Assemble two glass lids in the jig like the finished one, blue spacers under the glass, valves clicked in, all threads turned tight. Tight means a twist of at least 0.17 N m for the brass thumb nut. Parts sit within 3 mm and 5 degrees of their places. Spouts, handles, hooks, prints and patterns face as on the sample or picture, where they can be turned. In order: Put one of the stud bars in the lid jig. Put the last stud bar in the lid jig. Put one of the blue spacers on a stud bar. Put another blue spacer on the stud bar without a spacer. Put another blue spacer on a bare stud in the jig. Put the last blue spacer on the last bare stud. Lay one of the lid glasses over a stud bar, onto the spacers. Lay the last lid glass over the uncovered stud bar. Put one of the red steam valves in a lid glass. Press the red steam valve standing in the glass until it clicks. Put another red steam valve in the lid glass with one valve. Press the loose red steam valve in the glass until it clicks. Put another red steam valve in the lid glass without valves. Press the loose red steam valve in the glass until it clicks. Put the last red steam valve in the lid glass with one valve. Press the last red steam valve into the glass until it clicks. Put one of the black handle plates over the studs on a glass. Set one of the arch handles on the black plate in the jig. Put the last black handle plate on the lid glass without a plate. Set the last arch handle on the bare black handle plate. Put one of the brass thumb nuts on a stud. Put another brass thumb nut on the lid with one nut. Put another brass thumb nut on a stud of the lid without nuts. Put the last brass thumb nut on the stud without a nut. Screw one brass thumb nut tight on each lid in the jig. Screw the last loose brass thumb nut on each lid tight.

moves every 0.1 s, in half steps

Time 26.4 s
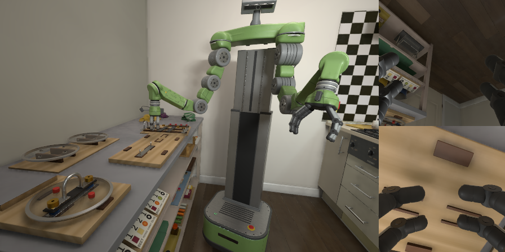C513 R450573524498600499489500599032t518476630i518524630m482524631r482476631e517537549 L608542401473594480560500420096t518556647i518444647m482444647r482556647e631525479

R530504589501558497500
R536504587502560499500
R539504584502562499500
R545504582502562499500
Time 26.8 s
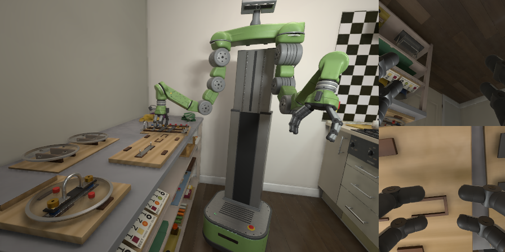C513 R457574542499600500533500594032t518476630i518524630m482524631r482476631e526540557 L608542401473594480560500420096t518556647i518444647m482444647r482556647e631525479

R548502579502562499500
R552502573502562499500
R555504568500560500500e558492516 Le499502498
R555504564499560498500
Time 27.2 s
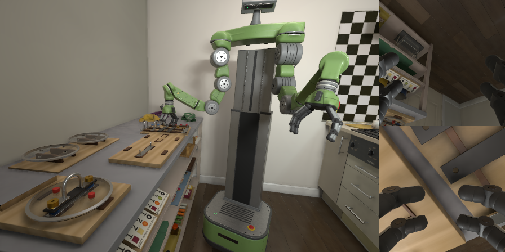C513 R468574557499600500571501571032t518476630i518524630m482524631r482476631e538540561 L608542401473594479561500420096t518556647i518444647m482444647r482556647e631525478

R558504560501562497500
R561506555502562499500
R563504550502562499500
R564504546501560497500
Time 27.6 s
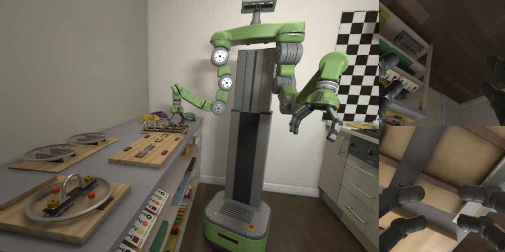C513 R481575568500600500595500532032t518476630i518524630m482524631r482476631e551540562 L608542401473594480560500420096t518556647i518444647m482444647r482556647e631525478

R567504541499560498500
R565504535500558500500
R560504528502554499500
R547504520501544497500
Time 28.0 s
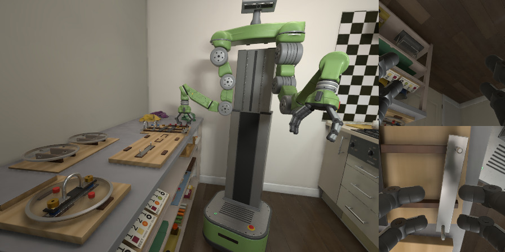C513 R494576575500600500600500491032t518476630i518524630m482524631r482476631e563540559 L608542401473594480560500420096t518556647i518444647m482444647r482556647e631525478

R534502514501532497500
R520502508500518500500
R508502504500506500500
hold
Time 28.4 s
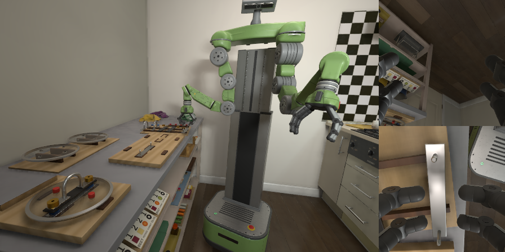C513 R497576576500600500598500479032t518476630i518524630m482524631r482476631e567540557 L608542401473594480560500420096t518556647i518444647m482444647r482556647e631525478

R499500503
hold
R501500502
R496514501
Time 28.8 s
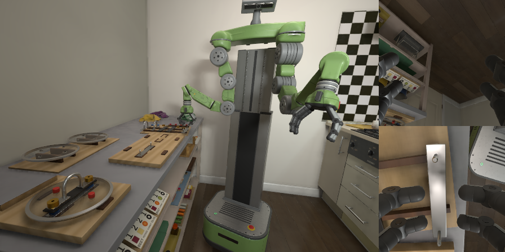C513 R497576576500600500598500480032t518476630i518524630m482524631r482476631e566540557 L608542401473594480560500420096t518556647i518444647m482444647r482556647e631525478

R490534501
R490542501498498501500
R494542502
R499534503
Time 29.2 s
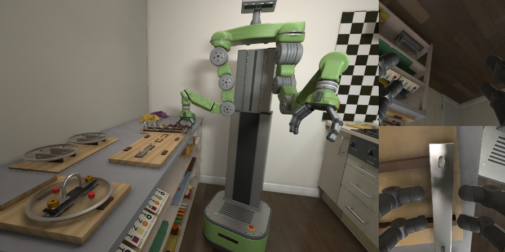C513 R495584576501600500598499481032t518476630i518524630m482524631r482476631e567541557 L608542401473594480560500420096t518556647i518444647m482444647r482556647e631525478

R501524502
R503512501
hold
hold
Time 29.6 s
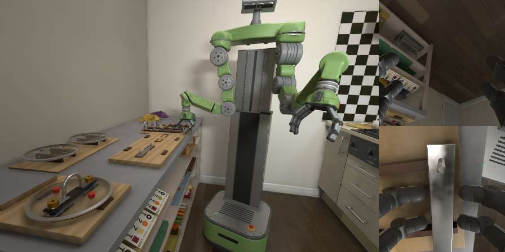C513 R495587576500600500598500481032t518476630i518524630m482524631r482476631e568541557 L608542401473594480560500420096t518556647i518444647m482444647r482556647e631525478

Rt500501500i500499500m500498500r500502500
Rt500504500i500496500m500495500r500505500
Rm500495500r500505500
Rt500504500i500496501m500495500r500505500
Rt500503500i500496501m500495500r500505500
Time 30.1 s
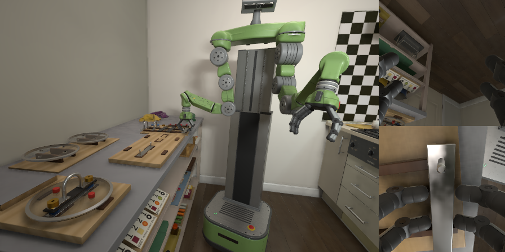C513 R495587576500600500598500481024t518480631i518521630m482519631r482480631e568540557 L608542401473594480560500420096t518556647i518444647m482444647r482556647e631525478

Ri500495500m500498500r500502500
Rt500499500i500498500m500500499r500500499
Rt500500499i500496498m500495498r500504498
Rt500503498i500493496m500491496r500509496
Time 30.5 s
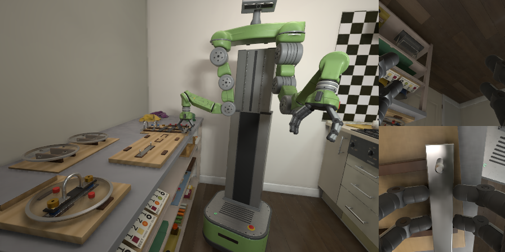C513 R495587576500600500598500481022t518480631i518518631m482519631r482481631e568540557 L608542401473594480560500420096t518556647i518444647m482444647r482556647e631525478

Rt500506497i500490495m500488495r500512495
Rm500490495
Ri500492496
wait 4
R499502503
hold
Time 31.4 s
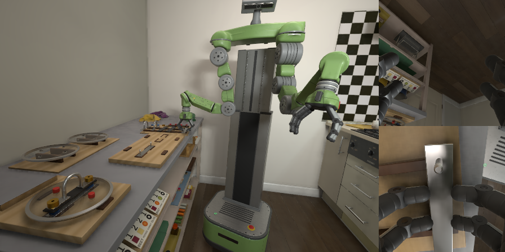C513 R495587576500600500598500481019t518482630i518517630m482517630r482482630e568541557 L608542401473594480560500420096t518556647i518444647m482444647r482556647e631525478

hold
R497484503
R489468504
R459462510
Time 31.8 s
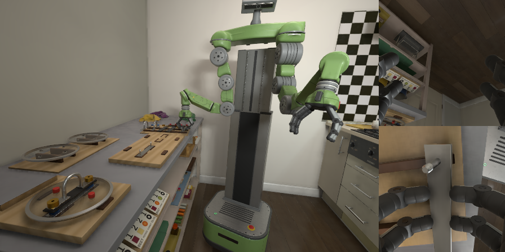C513 R493583576500600500598500481017t518482630i518515628m482515629r482482631e566541557 L608542401473594480560500420096t518556647i518444647m482444647r482556647e631525478

R428468512t500505497i500495499m500493497r500511494
R404480503
R396490486
R406494458
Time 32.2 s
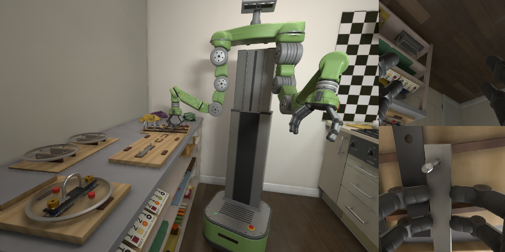C513 R473580575501600500598499481017t518482630i518515629m482515629r482482631e547542562 L608542401473594480560500420096t518556647i518444647m482444647r482556647e631525478

R422494431
R443494412
R456496401t500505496m500493498r500512492
R467496395
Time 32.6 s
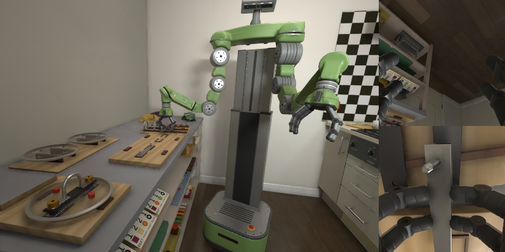C513 R461580556501600500598499481017t518482630i518515629m482516629r482482631e534541562 L608542401473594480560500420096t518556647i518444647m482444647r482556647e631525478

R474496393499498503500
R481498393
R487498393
R497498398
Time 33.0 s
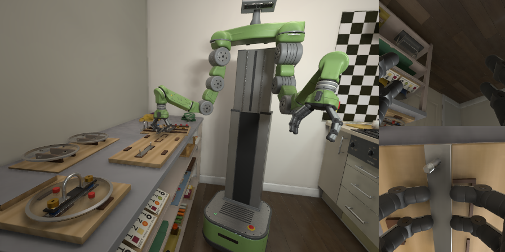C513 R457579535500600501598500482018t518482630i518516629m482516630r482483631e527540556 L608542401473594480560500420096t518556647i518444647m482444647r482556647e631525478

R508500411
R521508444
R530514482
R523512501
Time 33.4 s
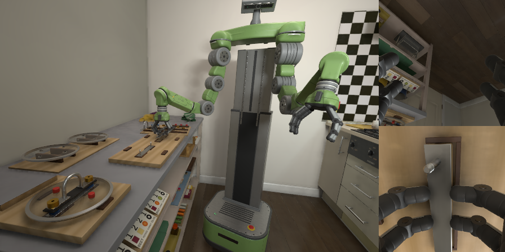C513 R461582523500600500598500482018t518482630i518516629m482516630r482483631e528540553 L608542401473594480560500420096t518556647i518444647m482444647r482556647e631525478

hold
Ri500496499
hold
hold
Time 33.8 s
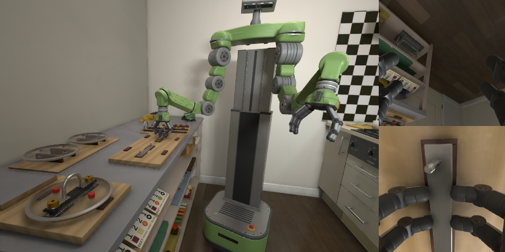C513 R461582523500600500598500482018t518482630i518516629m482516630r482483631e529540554 L608542401473594480560500420096t518556647i518444647m482444647r482556647e631525478

hold
R502504499500500506500
R501512496500500513500
R501514496
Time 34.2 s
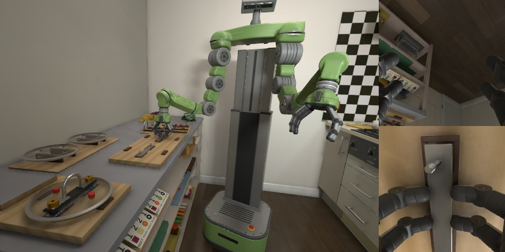C513 R461583522496600500598504482018t518482630i518516629m482516630r482483631e531541554 L608542401473594480560500420096t518556647i518444647m482444647r482556647e631525478

R502510499
R500506500
R501506502
hold
